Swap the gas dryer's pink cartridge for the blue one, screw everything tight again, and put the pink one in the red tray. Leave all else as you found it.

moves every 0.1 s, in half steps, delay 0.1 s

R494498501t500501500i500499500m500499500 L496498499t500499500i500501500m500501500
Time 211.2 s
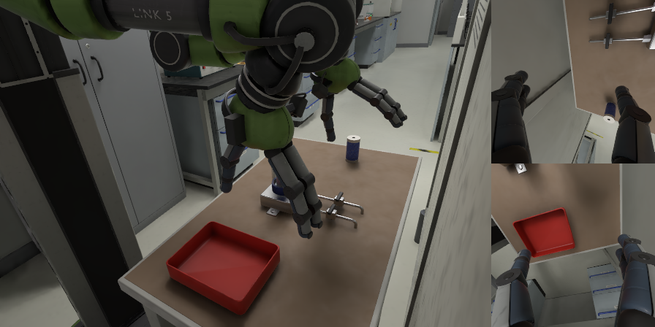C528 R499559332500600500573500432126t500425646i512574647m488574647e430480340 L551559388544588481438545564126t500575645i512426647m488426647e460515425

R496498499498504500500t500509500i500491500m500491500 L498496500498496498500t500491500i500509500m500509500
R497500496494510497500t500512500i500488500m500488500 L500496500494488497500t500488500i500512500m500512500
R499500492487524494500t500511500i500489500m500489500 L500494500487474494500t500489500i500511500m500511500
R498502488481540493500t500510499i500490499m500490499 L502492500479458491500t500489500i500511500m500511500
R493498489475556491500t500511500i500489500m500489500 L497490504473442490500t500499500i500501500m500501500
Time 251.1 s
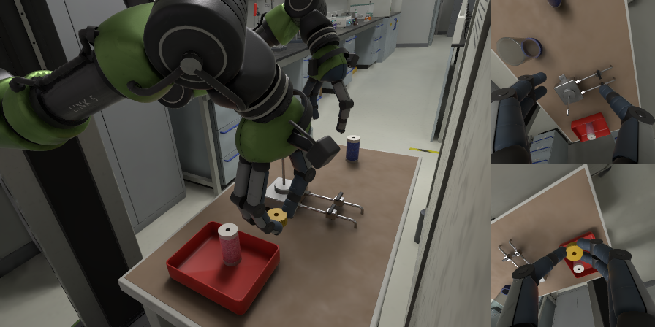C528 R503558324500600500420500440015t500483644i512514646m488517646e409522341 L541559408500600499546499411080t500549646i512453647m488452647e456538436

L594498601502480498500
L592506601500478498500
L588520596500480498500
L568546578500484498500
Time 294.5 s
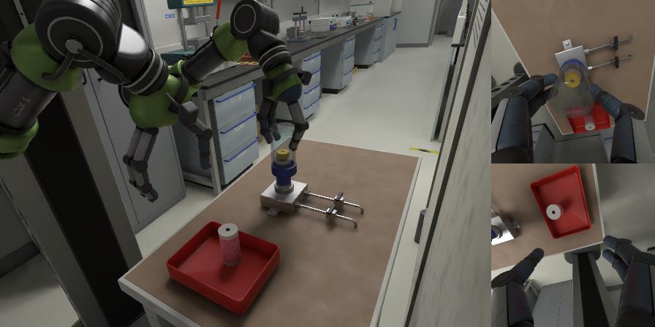C528 R467556350499600500429499429090t500446646i512553647m488553647e379538354 L512566393499600500563501422044t500531645i512469646m488469646e428541440

L498534500498474498500
L498528502498484500500
L498524500
L498520500
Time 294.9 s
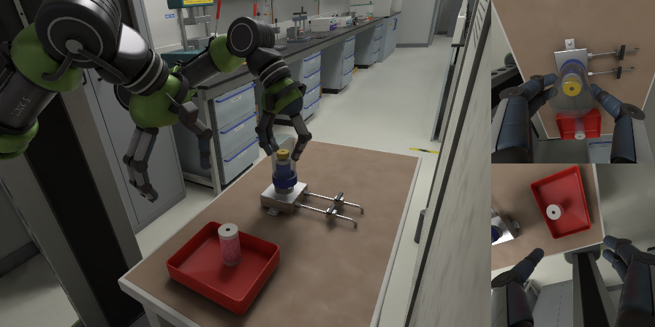C528 R466556350499600500429499429090t500446646i512553647m488553647e379538354 L512571393500600500571500430044t500531645i512469646m488469646e426541442

L498514500500498498500
hold
hold
hold
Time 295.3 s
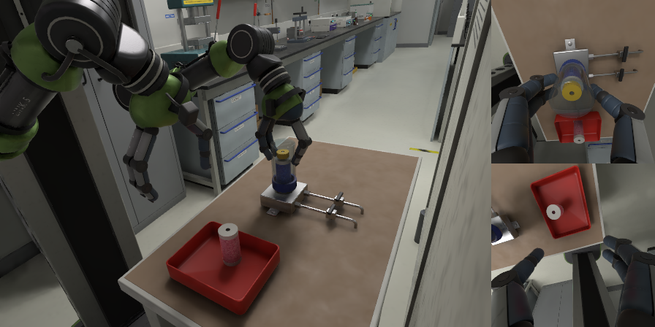C528 R466556350499600500429499429090t500446646i512553647m488553647e379538354 L512573393500600500572500431044t500531645i512469646m488470646e425541442

hold
L498502500500502500500
L498506500500504500500
L500506500500510500500
L500504500500518498500
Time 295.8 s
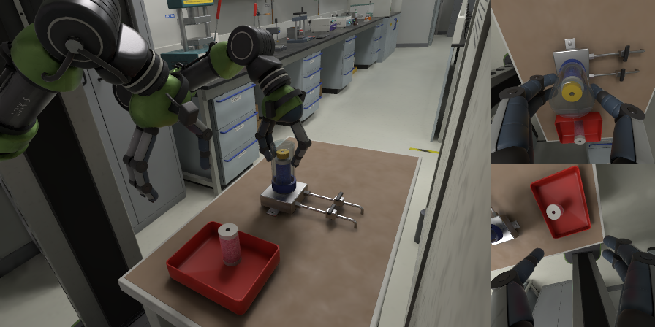C528 R466556350499600500429499429090t500446646i512553647m488553647e379538354 L512574393500600500571500429044t500531645i512469646m488469646e425541442

L500502500500544498500
L500502500500568500500
L500502500500588500500
L500502500498592500500
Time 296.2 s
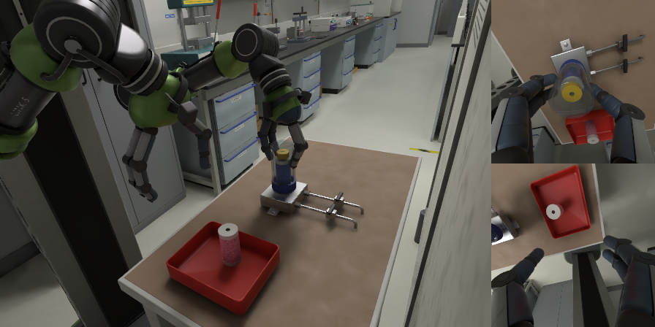C528 R466556350500600500429499429090t500446646i512553647m488553647e379538354 L512574393500600501547501412044t500531645i512469646m488469646e428541441

L500502500498570500500t500485497
L500502500498542500500
hold
hold
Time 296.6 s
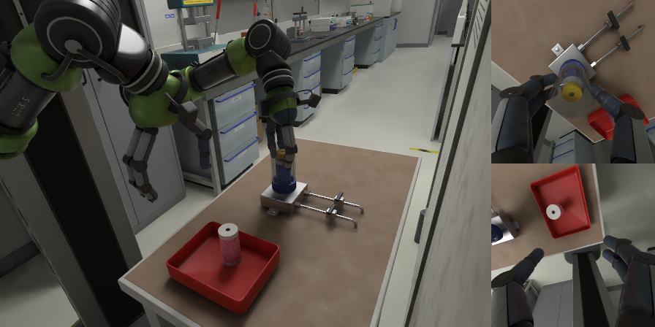C528 R466556350500600500429499429090t500446646i512553647m488553647e379538354 L512574393500600500518500402044t500531645i512469646m488469646e431541439

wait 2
Lt500493499i500507499m500507499
L502500498t500501500i500501500m500501500
L503498490t500502500i500499500m500499500
L511498481t500503500i500498500m500498500
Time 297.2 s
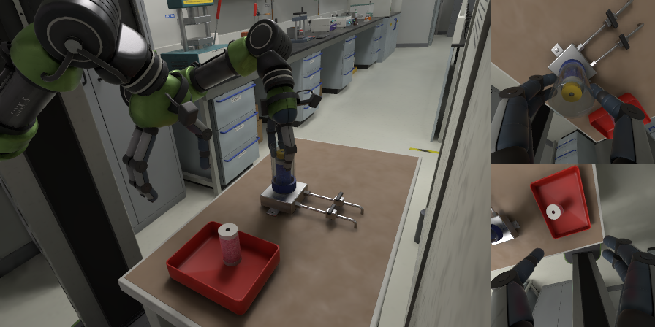C528 R466556350500600500429499429090t500446646i512553647m488553647e379538354 L512574392500600500517500402048t500532645i512467647m488467646e432541439

L549498480t500504500i500497500m500497500
L584498491t500506500i500497500m500497500
L577498530i500498500
L534498565i500499500m500506500
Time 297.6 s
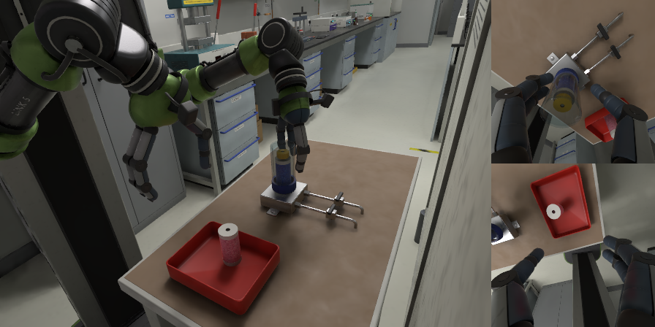C528 R466556350500600500429499429090t500446646i512553647m488553647e379538354 L522574391500600500517500401060t500537645i512462647m488459647e440541436

L462500561m500504500
L403496529m500502500
L367498496m500501500
L364498476t500501500
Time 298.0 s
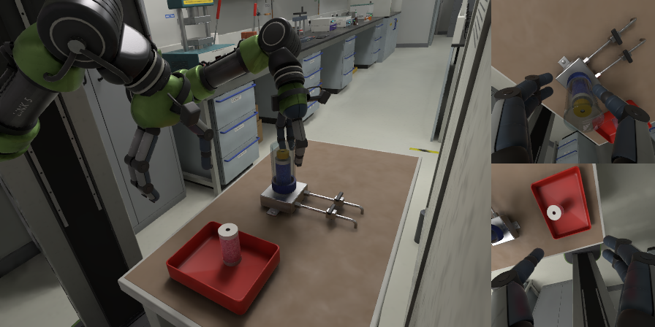C528 R467556350499600500429499429090t500446646i512553647m488553647e378538354 L513574397501600499517499402068t500547645i512462647m488462647e430541440

L398500448t500491500
L457500426t500491500
L535500436t500497500
L593502470t500499500
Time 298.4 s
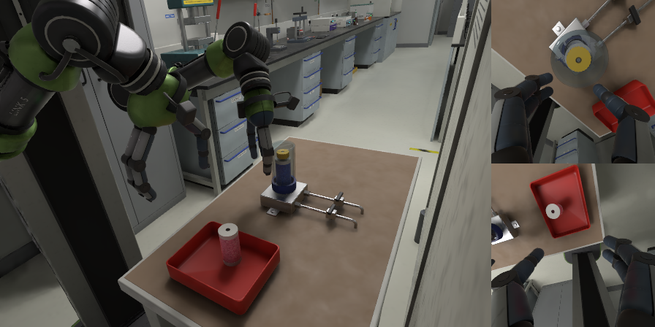C528 R466555350500600500429499429090t500446646i512553647m488553647e379538354 L502574389501600500517500401059t500538645i512462647m488462647e425541442

L627500503t500501500
L636498524
L598498551i500514500
L540498576i500507500m500513500
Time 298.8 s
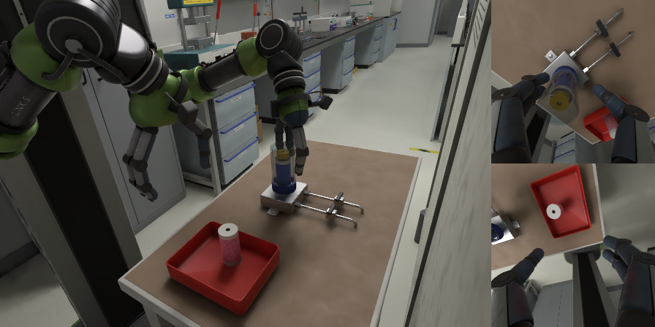C528 R467556350499600500429499429090t500446646i512553647m488553647e379538354 L522574391500600500518500402063t500539645i512461647m488457647e440541436

L463500566i500502500
L405496532i500499500m500502500
L367498498
L364498476m500499500
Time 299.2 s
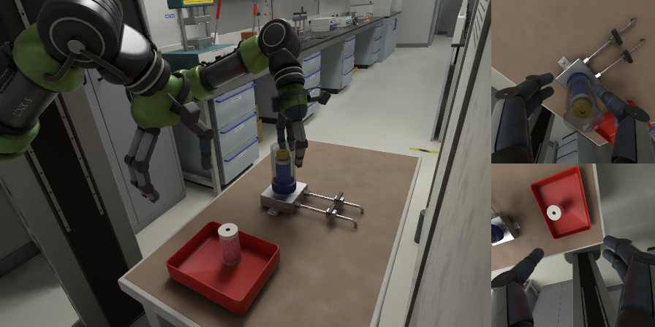C528 R467556350499600500429499429090t500446646i512553647m488553647e378538354 L513574397501600499517499402068t500547646i512462647m488463647e430541440

L398500448t500491500
L457500426t500490500
L535500436t500497500
L593502470
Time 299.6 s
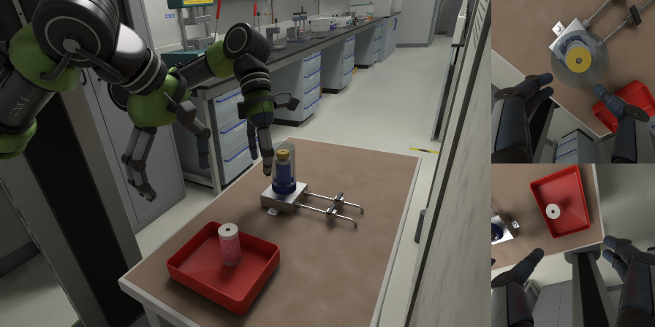C528 R466555350500600500429499429090t500446646i512553647m488553647e379538354 L502574389501600500517500401058t500538646i512462647m488462647e425541442

L627500503t500501500
L634498524i500506500
L598498551i500514500
L541498574i500507500m500513500
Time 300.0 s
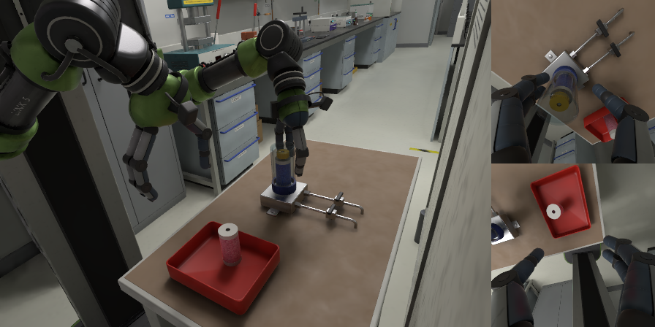C528 R467556350499600500429499429090t500446646i512553647m488553647e379538354 L522575391500600500517500402063t500539646i512461647m488457647e440541436

L463500564i500502500
L405496532i500499500m500502500
L367498498
L364498476m500499500
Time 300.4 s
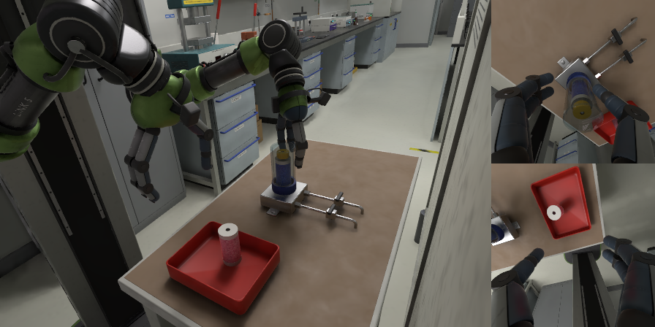C528 R467556350499600500429499429090t500446646i512553647m488553647e378538354 L513575397501600499517499402067t500547646i512463647m488463647e430541440

L400502448
L457500426t500491500
L534500438t500497500
L591500470t500499500
